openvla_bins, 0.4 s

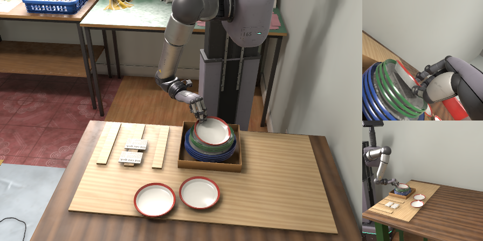R 71 -5 1112, 40 91 11, 50 -11 -86, 0, tips 12 30 103, 20 42 105, 2 41 104, -8 36 47. Base. Camera 796, 1 -78 -62

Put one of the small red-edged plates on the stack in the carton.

127 134 133 170 107 154 0 128 118 132 129 134 130 126 134 132 128 128 128 128 128 128
